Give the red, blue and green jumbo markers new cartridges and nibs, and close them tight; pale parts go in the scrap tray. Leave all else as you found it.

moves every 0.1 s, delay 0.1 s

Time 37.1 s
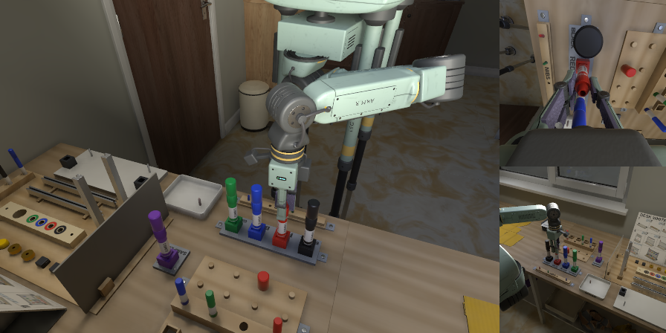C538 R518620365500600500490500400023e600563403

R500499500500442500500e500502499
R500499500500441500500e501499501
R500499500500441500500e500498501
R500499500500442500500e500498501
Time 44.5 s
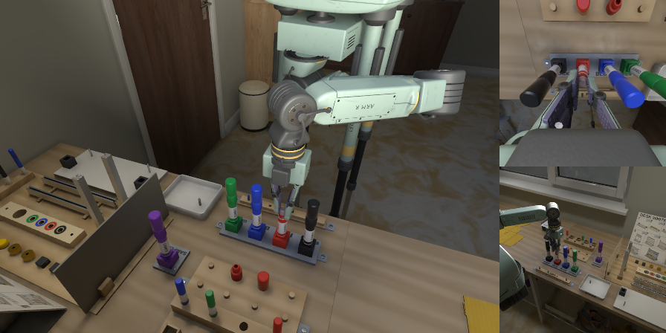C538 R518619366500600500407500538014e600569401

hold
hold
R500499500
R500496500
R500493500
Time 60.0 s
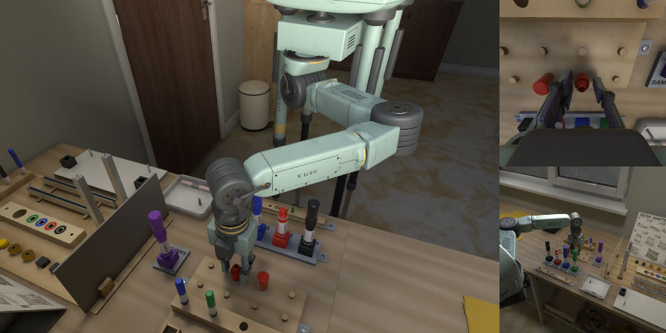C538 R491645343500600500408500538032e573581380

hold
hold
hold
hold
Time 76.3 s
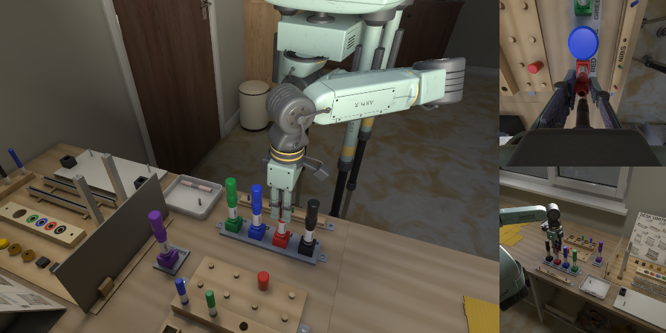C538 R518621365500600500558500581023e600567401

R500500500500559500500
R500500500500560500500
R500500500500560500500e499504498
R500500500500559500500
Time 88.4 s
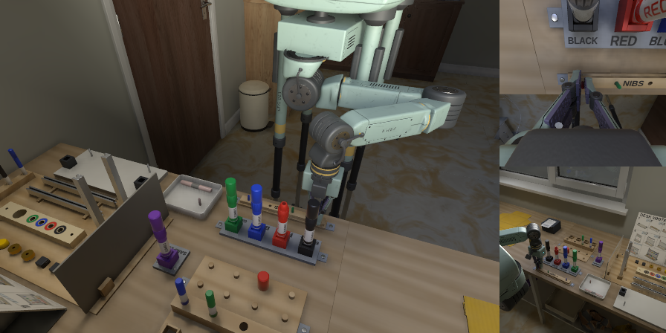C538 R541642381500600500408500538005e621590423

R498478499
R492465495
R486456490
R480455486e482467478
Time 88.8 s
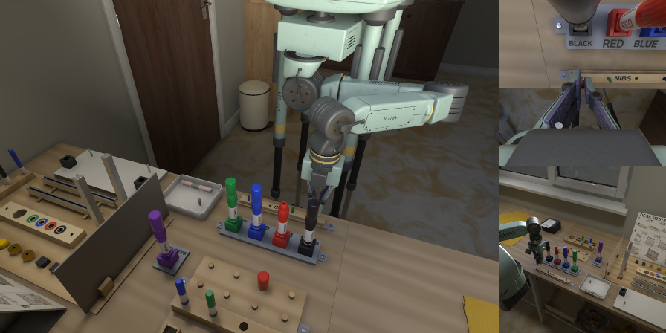C538 R537626378500600500408500538005e618582419

R476456483e478455481
R471457480e473455479
R469461478e470467476
R468470477e470479474
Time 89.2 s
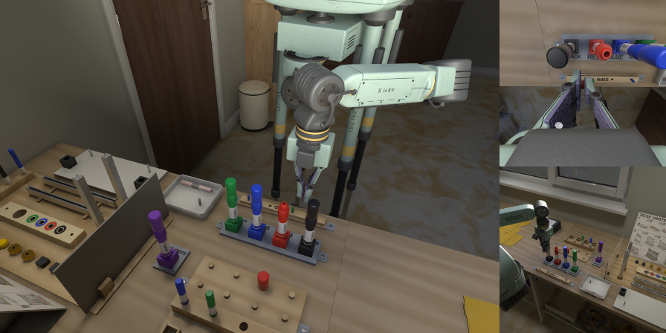C538 R527611371500600500407500538005e607565409

R469479478
R478492485
R490504493
R497506498
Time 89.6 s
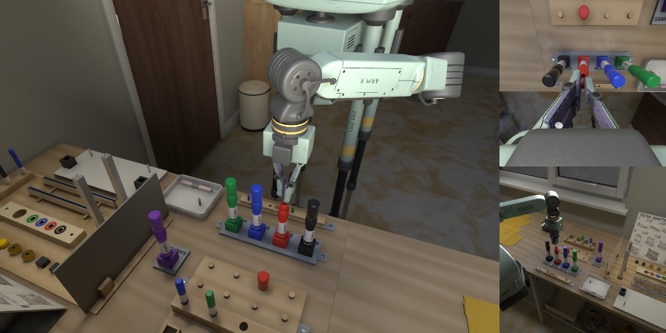C538 R517606364500600500407500538005e598562401

hold
R500501500
hold
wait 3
R500504499
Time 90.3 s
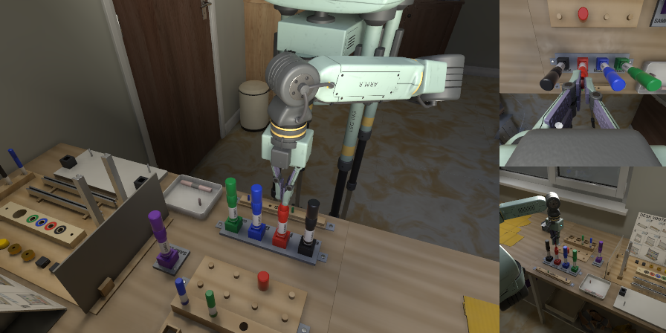C538 R517607364500600500407500538005e598562401

R500507499
R500510499
R500511500
R500512500
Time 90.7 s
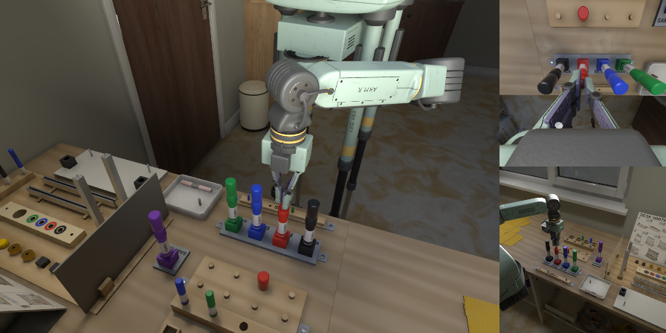C538 R517612364500600500408500538005e598564401

R501512500
R501510500
hold
hold
R500504500
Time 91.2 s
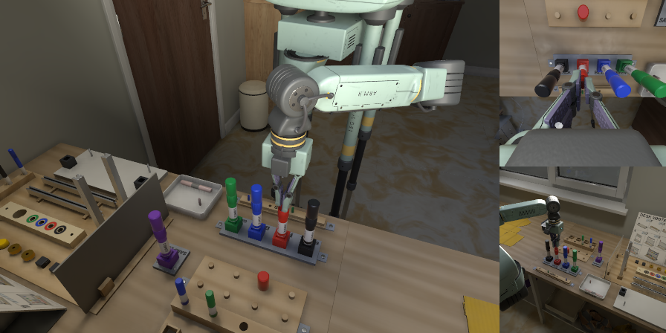C538 R517612364500600500407500538005e598565401

R500499500
R500498500
hold
hold
R500499500500500500512
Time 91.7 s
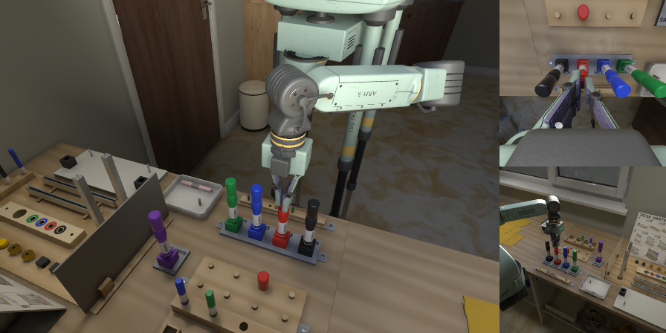C538 R517612364500600500407500538005e598565401

R500501499
hold
R500501500
hold
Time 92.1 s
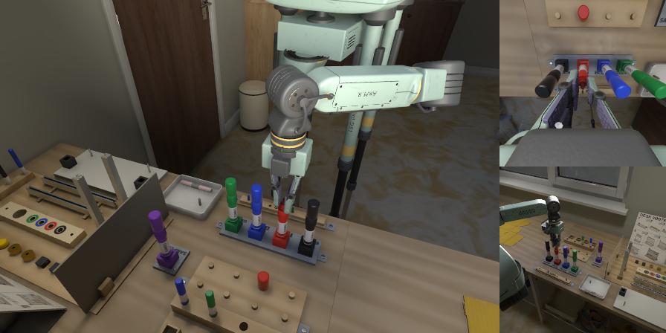C538 R517612363500600500407500538018e598565401

hold
hold
hold
R500492500
R500485499
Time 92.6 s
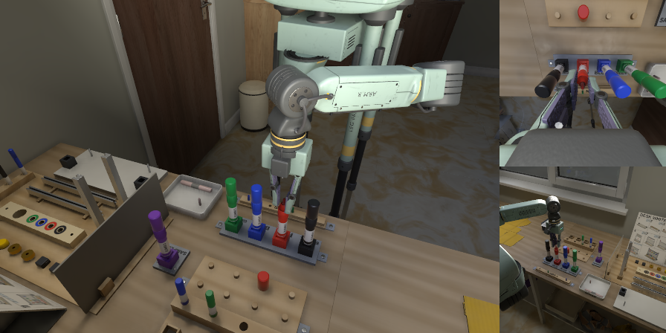C538 R517611364500600500407500538018e598564401

R497487493
R494495485500500500519
R489508473
R485520464
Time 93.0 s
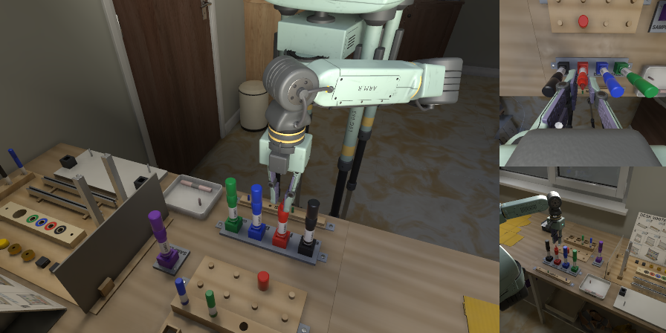C538 R514610355500600501407500538027e594564397

R483530462e478512479
R485535465
R487539469
R488541473
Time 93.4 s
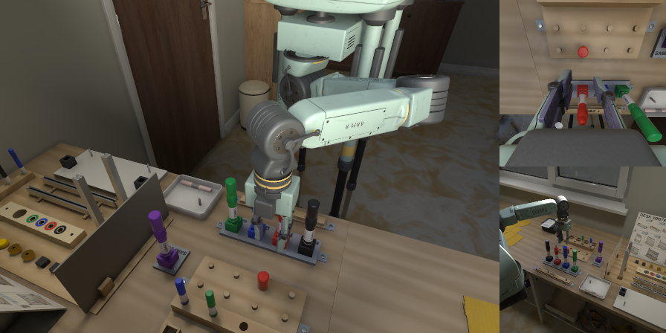C538 R508623342500600501407500538037e585570388

R492537481
R495528489
R498514496
hold
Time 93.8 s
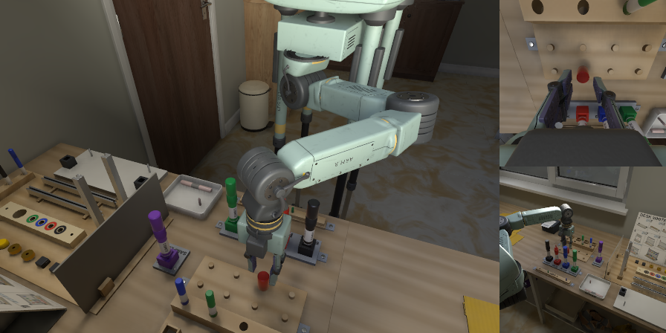C538 R506635336500600501407500538037e582576385

R500500500
hold
hold
R500510500
R500520500
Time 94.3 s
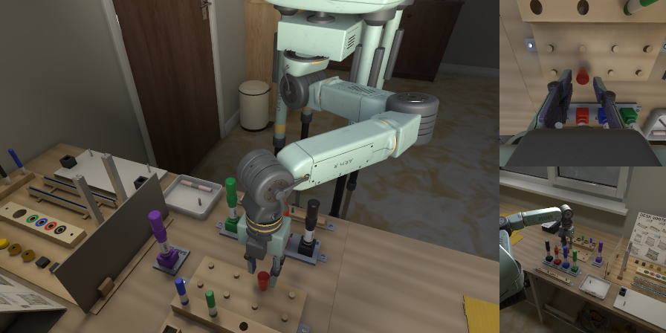C538 R506635336500600500407500538037e582577385

R500524500
R500522500499500500463
R500513500
R500506500
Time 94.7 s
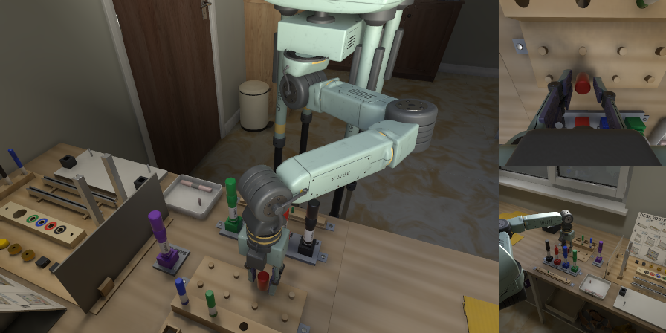C538 R506645336500600499408500538029e582581385

hold
hold
R500492500
R501481501
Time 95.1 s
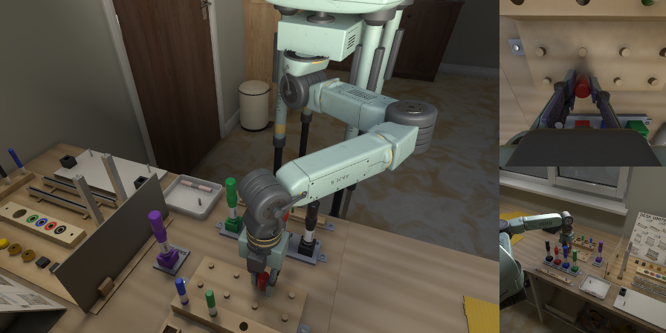C538 R506644336500600499408500538023e582581385

R503468507
R505461513
R508458518
R509458522
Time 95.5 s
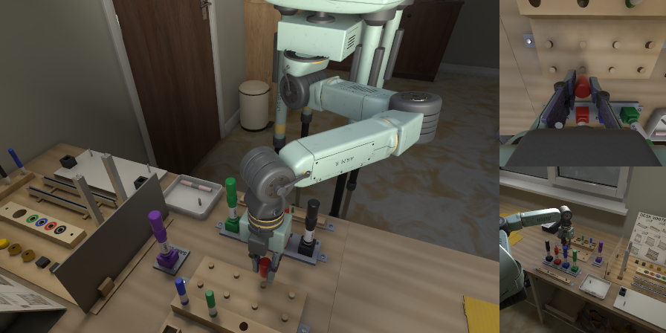C538 R508629341500600499407500538023e586573388

R511459526
R512460528
R513464531
R513468532502500500500
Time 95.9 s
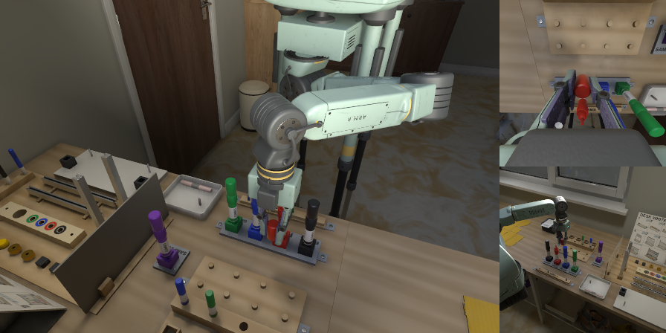C538 R512613351500600498408500538023e592564395

R513475532
R512483530
R508495519
R504504509
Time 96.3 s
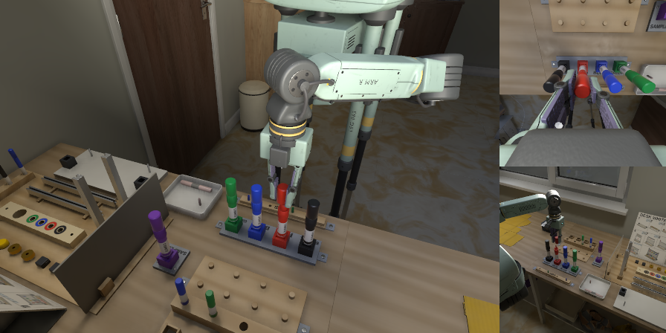C538 R517604364500600499408500538023e598561402

hold
R500502501
hold
hold
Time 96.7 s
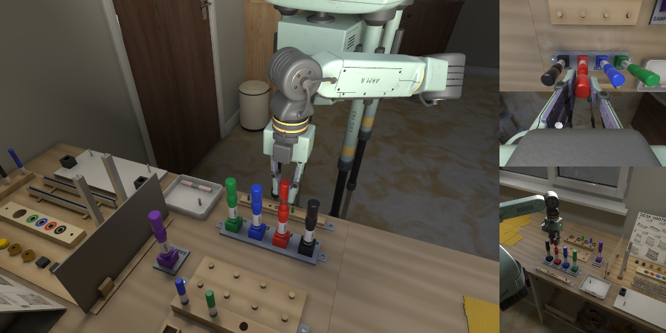C538 R518605365500600500407500538023e599562402

hold
R499510499
R499518499e502505499
R500520500500501500500
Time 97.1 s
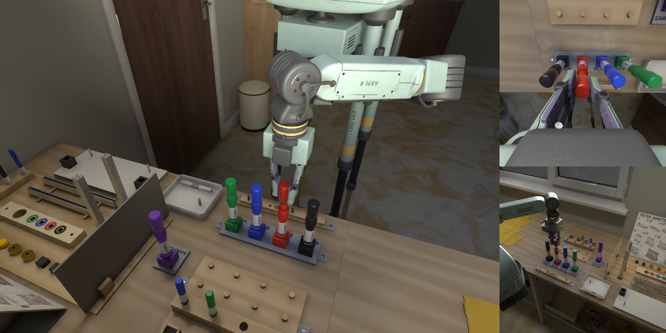C538 R518609365500600500407500538023e599563402

R500517500
R500516500
R500514500
R500511500
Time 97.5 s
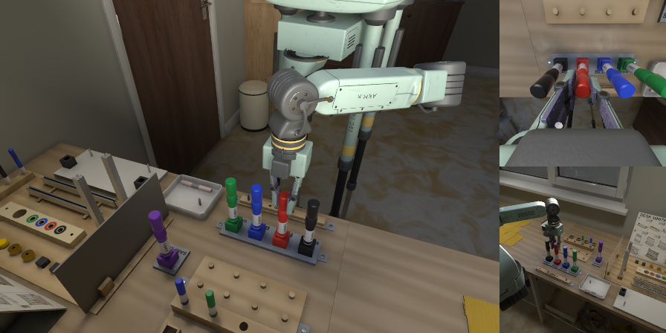C538 R518614365500600499408500539023e600566401

hold
R500511500
hold
R500510500
R500505500
R500500500
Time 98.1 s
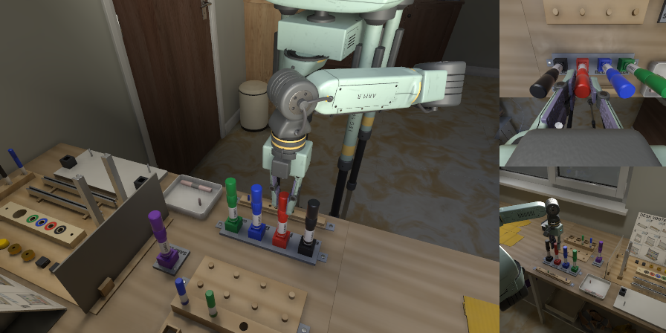C538 R518614365500600499408500539023e600566401

R500499500
hold
hold
R500500501500500500514
hold
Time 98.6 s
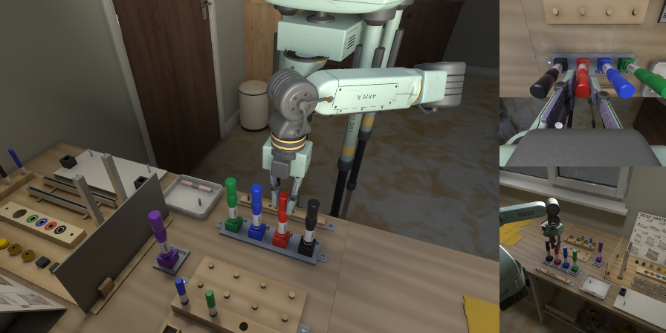C538 R518614365500600500408500539023e600565401

R500501500
hold
hold
hold
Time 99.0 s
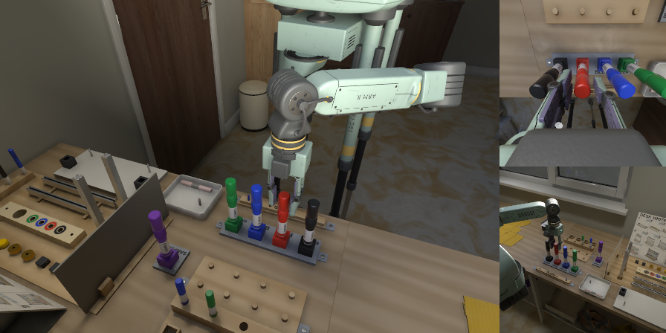C538 R518614365500600500408500539037e600566401

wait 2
R500490500
R500480500
R499470501
R495467503
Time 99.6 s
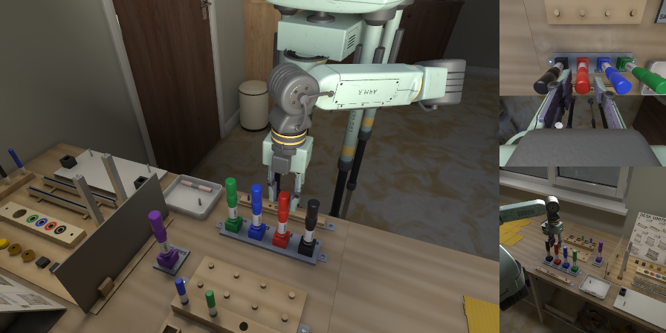C538 R518609365500600500408500539037e599562402

R483474507
R472485511e480483492
R468500513
R471511512
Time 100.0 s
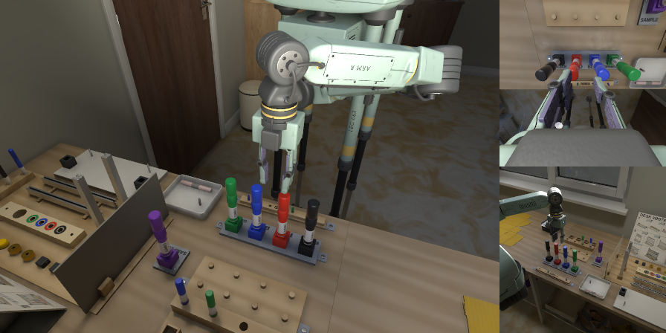C538 R509599369500600500408500539037e591556399

R483523507
R493530503
R499529501
R500523500
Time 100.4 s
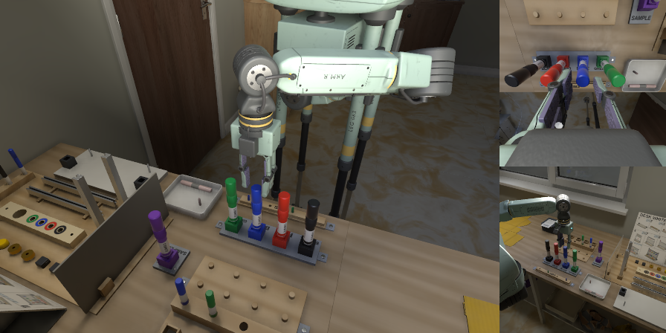C538 R503610371500600500408500539037e589560395

R500513499
hold
R501500500
R501499500500500500463
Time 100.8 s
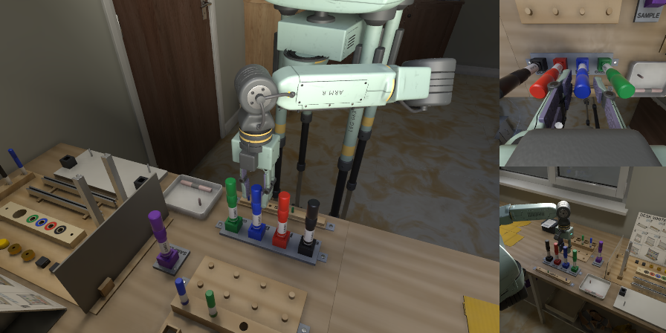C538 R503614371500600500408500539037e590562395

R500500500
hold
hold
hold
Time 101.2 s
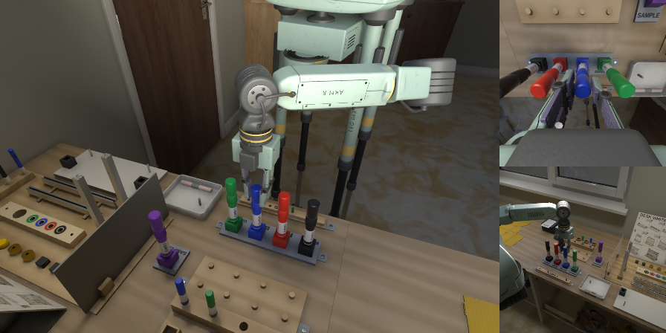C538 R503614371500600500408500539024e590562395

hold
R500499500
R500496500
R500493500
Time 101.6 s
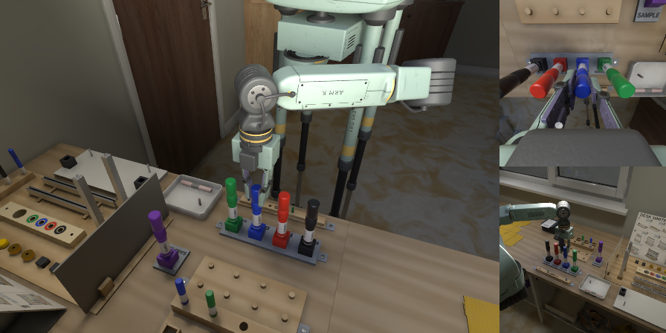C538 R503614371500600500408500539023e590561395

hold
hold
hold
hold
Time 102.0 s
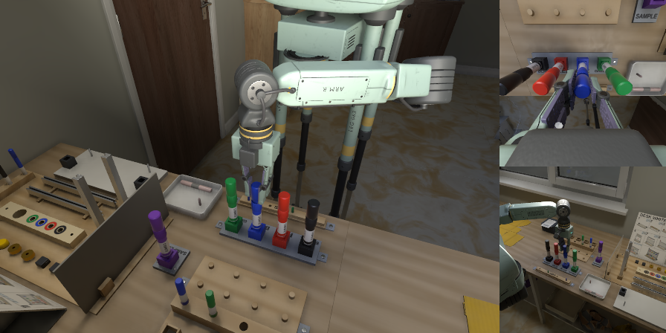C538 R503612371500600500408500539023e590561395

R500490500
R500481500
R499480497
R497485491e493491500
